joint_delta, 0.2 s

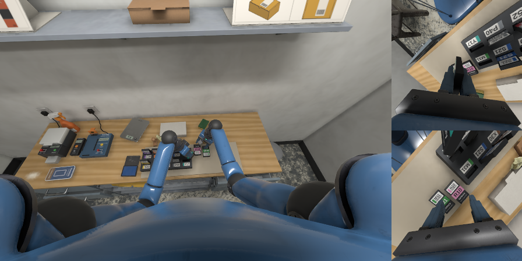R joints -11 12 83 18 -92 46, 505 -67 134, -1 31 -95, 57 78 25, 58. L joints -18 0 108 22 -101 -22, 412 21 195, 0 -38 -93, 72 64 -27, 18. Torso joints 835. Base. Camera 100 -4 947, 54 -3 -84, -6 -100 0

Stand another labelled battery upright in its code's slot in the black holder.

R473563388426541359500 L476520491429465370496 B500500500
